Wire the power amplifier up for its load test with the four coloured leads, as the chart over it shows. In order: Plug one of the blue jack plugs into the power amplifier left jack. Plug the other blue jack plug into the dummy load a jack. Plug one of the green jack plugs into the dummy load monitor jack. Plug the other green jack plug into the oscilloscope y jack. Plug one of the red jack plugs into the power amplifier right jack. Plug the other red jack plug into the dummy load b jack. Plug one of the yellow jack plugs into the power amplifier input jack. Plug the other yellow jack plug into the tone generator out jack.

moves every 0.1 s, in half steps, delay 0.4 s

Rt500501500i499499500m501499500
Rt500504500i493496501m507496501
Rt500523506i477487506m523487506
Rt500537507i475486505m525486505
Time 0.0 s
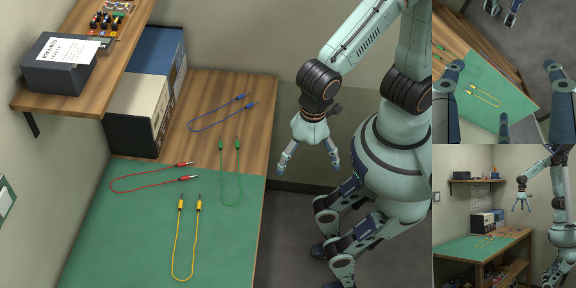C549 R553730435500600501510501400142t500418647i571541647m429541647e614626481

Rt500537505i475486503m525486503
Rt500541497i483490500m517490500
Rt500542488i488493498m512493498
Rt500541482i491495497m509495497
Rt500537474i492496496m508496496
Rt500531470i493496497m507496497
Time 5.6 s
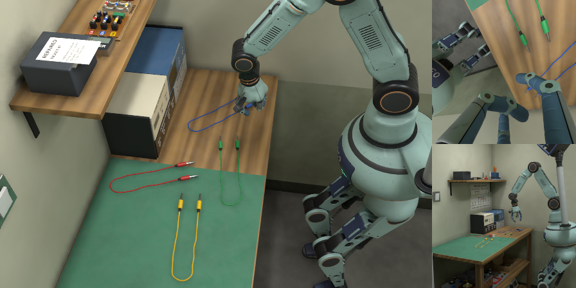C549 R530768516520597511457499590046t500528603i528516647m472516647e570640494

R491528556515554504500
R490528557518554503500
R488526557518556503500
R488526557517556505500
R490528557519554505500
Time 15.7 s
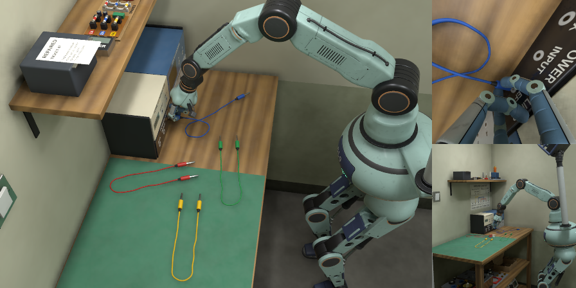C549 R460795537467594505407467515019t500528602i511495641m489494641e540677510

R511500497t500499495
Rt500501501i482498490m520500489
Rt500501503i481497489m520498488
Rt500501504
Rt500501503i499502497m501502497
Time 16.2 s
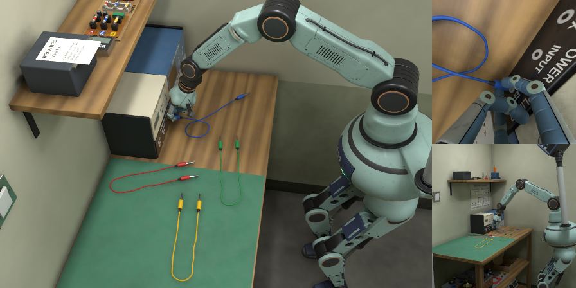C549 R459795537466594505407466515017t500527599i511498642m489497642e540677510

R502498501i510506498m490506498
hold
Ri510505498m490506498
Ri507507503m493508503
Rt500500499i502506505m498506505
Ri498504505m502504505
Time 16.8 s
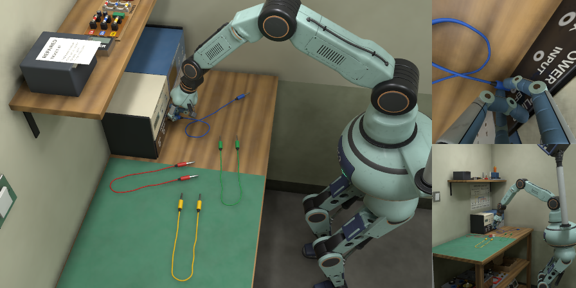C549 R460795537466594505407466515020t500528602i512501641m487500641e540676510

Rt500499500i498502503m503502503
Rt500500501i498500502m502501502
Ri499500501m501501501
Ri499500501
hold
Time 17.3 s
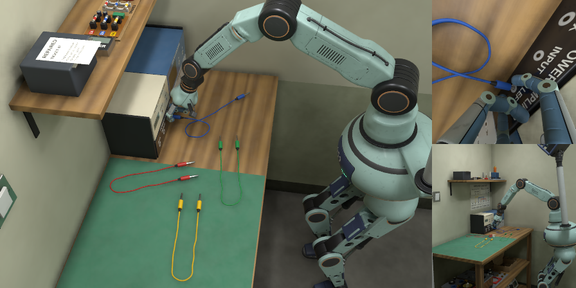C549 R460795537466594505407466515036t500529601i522511645m478510645e540676510

hold
R511504497
R524506496
R530506496
R528506495
R517504499
hold
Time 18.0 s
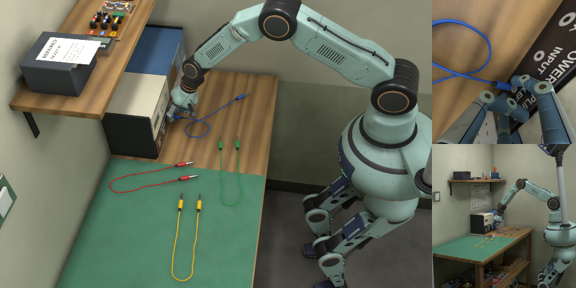C549 R462796536466594505407466515034t500529602i520511647m480511646e541675510

hold
hold
Ri485492496m513493498
Ri481490492m518490493
Ri482490491m518490492
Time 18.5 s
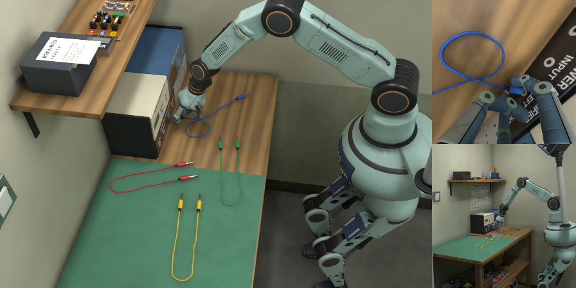C549 R467797536466594505407466515034t500529602i520511647m480511646e542673510

Ri481490488m519490488
Ri480490485m520491485
Ri481492486
Ri482495487m520495487
Rm519497488
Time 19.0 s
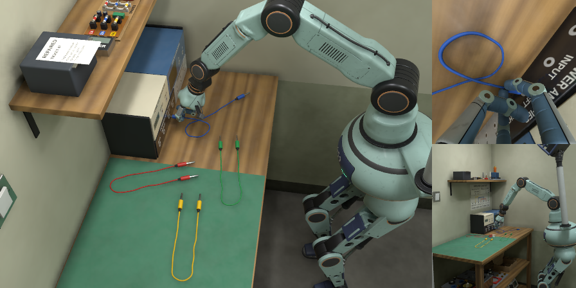C549 R467797536466594505407466515015t500529602i508503643m491503643e542673510

Ri482497488
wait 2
R492500500
R483500501
R476500504
R472500505
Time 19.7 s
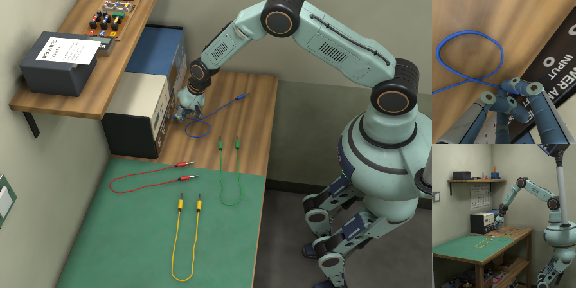C549 R466797536466594505407466515014t500529602i507500641m491500642e542673510

R465500505
R463500506i482504492m518505492
R463498506i482506492m519506492
R472502505
Rt500500499
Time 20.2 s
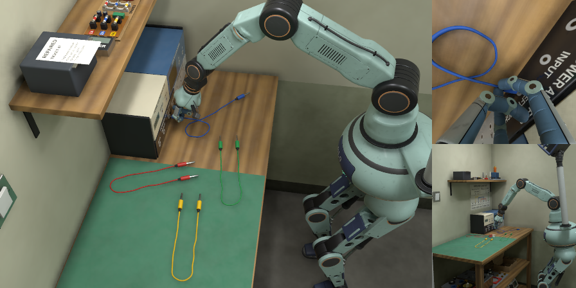C549 R463797536467594505407467515018t500529602i507492638m491493638e540676510

R482500503
R496500501t500498496
R511500497t500500501
R518502497
R518502497i481503490m520503490
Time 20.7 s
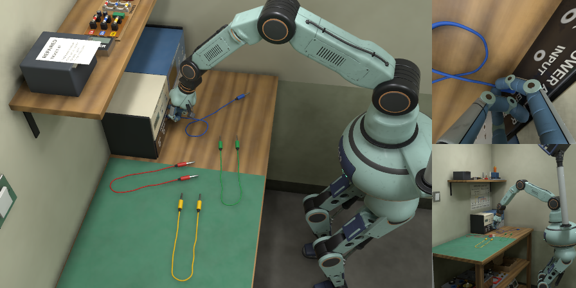C549 R459797537467594505407467515022t500528602i508488636m492489637e539679510

Ri481498488m520498488
R504502499i481496486m520496487
hold
hold
Rt500500499i501502501m500502500
